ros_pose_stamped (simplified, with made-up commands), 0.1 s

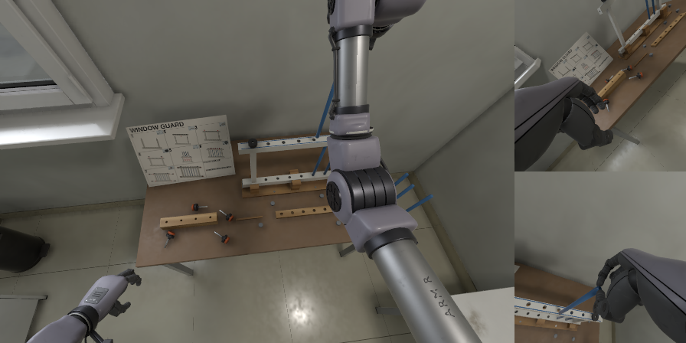R 703 -270 642, -1 0 -100, 96 -27 -1, 0, tips 15 35 108, 22 56 110, 5 45 63, -12 43 56, -28 41 51. L 289 345 263, 0 0 -100, -97 26 0, 41, tips 15 -19 124, 23 -74 125, 5 -75 126, -11 -40 66, -27 -38 59. Base. Head -6 60. Camera 226 -7 990, 50 -6 -87, -11 -99 0
right_pose: {position: {x: 0.7034, y: -0.2705, z: 0.6423}, orientation: {x: -0.796, y: -0.605, z: 0.005, w: 0.001}}
right_gripper: {position: 0.0000}
right_thumb: {thumb_x: 0.0145, thumb_y: 0.0354, thumb_z: 0.1084}
right_index: {index_x: 0.0216, index_y: 0.0557, index_z: 0.1099}
right_middle: {middle_x: 0.0050, middle_y: 0.0450, middle_z: 0.0628}
right_ring: {ring_x: -0.0118, ring_y: 0.0433, ring_z: 0.0559}
right_little: {little_x: -0.0279, little_y: 0.0407, little_z: 0.0505}
left_pose: {position: {x: 0.2885, y: 0.3454, z: 0.2629}, orientation: {x: 0.609, y: -0.793, z: 0.002, w: 0.001}}
left_gripper: {position: 0.0408}
left_thumb: {thumb_x: 0.0154, thumb_y: -0.0188, thumb_z: 0.1240}
left_index: {index_x: 0.0229, index_y: -0.0741, index_z: 0.1251}
left_middle: {middle_x: 0.0050, middle_y: -0.0751, middle_z: 0.1256}
left_ring: {ring_x: -0.0113, ring_y: -0.0400, ring_z: 0.0656}
left_little: {little_x: -0.0271, little_y: -0.0376, little_z: 0.0592}
base: {forward: 0.0000, left: 0.0000, turn_left: 0.000}
head: {pan: -0.111, tilt: 1.046}

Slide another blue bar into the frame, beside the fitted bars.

right_pose: {position: {x: 0.7070, y: -0.2667, z: 0.6283}, orientation: {x: -0.792, y: -0.610, z: -0.002, w: 0.001}}
right_thumb: {thumb_x: 0.0185, thumb_y: 0.0509, thumb_z: 0.0995}
right_index: {index_x: 0.0206, index_y: 0.0406, index_z: 0.0988}
right_middle: {middle_x: 0.0050, middle_y: 0.0450, middle_z: 0.0627}
right_ring: {ring_x: -0.0117, ring_y: 0.0434, ring_z: 0.0559}
right_little: {little_x: -0.0277, little_y: 0.0408, little_z: 0.0504}
left_pose: {position: {x: 0.2885, y: 0.3451, z: 0.2628}, orientation: {x: 0.609, y: -0.793, z: 0.003, w: 0.001}}
left_gripper: {position: 0.0407}
left_thumb: {thumb_x: 0.0153, thumb_y: -0.0189, thumb_z: 0.1240}
left_index: {index_x: 0.0232, index_y: -0.0744, index_z: 0.1252}
left_middle: {middle_x: 0.0050, middle_y: -0.0756, middle_z: 0.1256}
left_ring: {ring_x: -0.0116, ring_y: -0.0399, ring_z: 0.0650}
left_little: {little_x: -0.0271, little_y: -0.0376, little_z: 0.0593}
base: {forward: 0.0001, left: 0.0000, turn_left: 0.000}
